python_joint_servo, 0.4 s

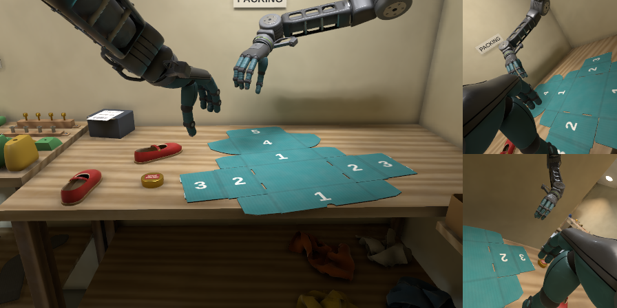R joints 2 57 -29 106 107 -63 -86, 352 -208 200, -3 31 -95, -9 95 31, 73, tips 15 3 125, 21 91 125, 4 91 125, -12 91 122. L joints 15 72 -64 127 101 -25 -70, 262 130 202, 2 -31 -95, -9 95 -31, 73, tips 15 -3 125, 21 -91 126, 4 -91 125, -12 -91 122. Torso joints 559. Base. Camera -175 661 397, 53 -76 -37, -82 -57 0
right.servo_j([0.039, 0.995, -0.503, 1.850, 1.868, -1.105, -1.502])
right.gripper.move(0.073)
right.move_thumb(0.015, 0.003, 0.125)
right.move_index(0.021, 0.091, 0.125)
right.move_middle(0.004, 0.091, 0.125)
right.move_ring(-0.012, 0.091, 0.122)
left.servo_j([0.261, 1.264, -1.122, 2.211, 1.766, -0.434, -1.215])
left.gripper.move(0.073)
left.move_thumb(0.015, -0.003, 0.125)
left.move_index(0.021, -0.091, 0.126)
left.move_middle(0.004, -0.091, 0.125)
left.move_ring(-0.012, -0.091, 0.122)
torso.move(0.559)
base.move(0.000, 0.000, 0.000)

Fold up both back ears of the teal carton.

right.servo_j([0.038, 0.995, -0.504, 1.850, 1.867, -1.105, -1.501])
right.gripper.move(0.072)
right.move_thumb(0.015, 0.003, 0.124)
right.move_middle(0.004, 0.090, 0.125)
left.servo_j([0.261, 1.265, -1.123, 2.213, 1.763, -0.432, -1.213])
base.move(0.029, 0.020, -0.258)
